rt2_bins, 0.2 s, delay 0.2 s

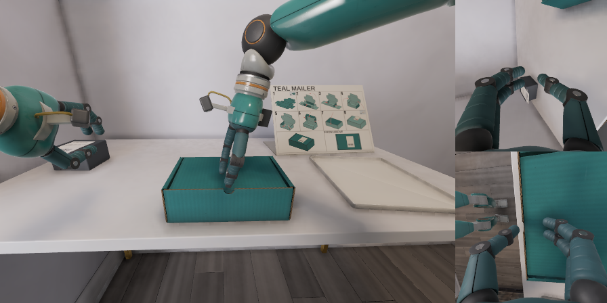R 516 -3 104, -10 24 -97, 99 4 -9, 39, tips 0 -28 146, 12 27 147, -12 28 147. L 529 261 167, 88 3 -46, -46 -1 -89, 20, tips 0 19 145, 12 -18 146, -12 -18 146. Base. Head 0 20. Camera 201 0 263, 94 0 -34, 0 -100 0

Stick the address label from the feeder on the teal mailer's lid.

0 130 121 140 125 117 150 211 128 131 128 128 125 128 128 125 128 128 128 128 128 128 128 213 128 128 128 128 128 128 128 128 128 128 128 128 128 128
